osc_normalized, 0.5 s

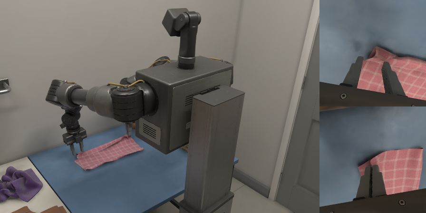R 569 -136 853, -16 6 -99, -99 -4 15, 2. L 603 177 841, -1 -10 -100, -5 -99 10, 37. Base. Camera -690 844 1755, 65 -63 -41, -68 -73 4

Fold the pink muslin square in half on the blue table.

[0.000, 0.000, 0.000, 0.000, 0.000, 0.000, 0.95, -0.002, -0.008, -0.118, -0.048, -0.002, -0.005, 0.33, 0.000, 0.000, 0.000]
